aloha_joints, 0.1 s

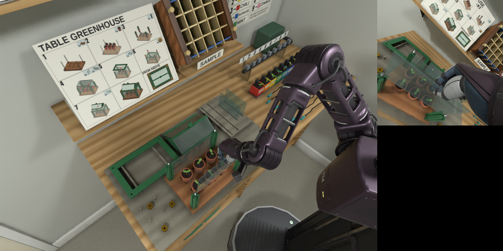R joints 139 -1 -124 111 99 -74 130, 438 25 260, 3 -4 -100, 83 -55 5, 0, tips 13 33 105, 21 43 105, 7 44 105, -8 34 52, -16 30 50. Torso joints 697. Base. Camera 433 410 926, 20 -57 -80, -94 -35 2
[2.423, -0.011, -2.159, 1.946, 1.725, -1.294, 2.276, 0.00, 0.013, 0.033, 0.105, 0.021, 0.043, 0.105, 0.007, 0.044, 0.105, -0.008, 0.034, 0.052, -0.016, 0.030, 0.050, 0.697, 0.000, 0.000, 0.000]

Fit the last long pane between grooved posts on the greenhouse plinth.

[2.414, -0.017, -2.161, 1.938, 1.728, -1.296, 2.270, 0.00, 0.014, 0.053, 0.096, 0.017, 0.035, 0.102, 0.005, 0.035, 0.101, -0.009, 0.034, 0.052, -0.015, 0.030, 0.050, 0.697, 0.000, 0.000, 0.000]
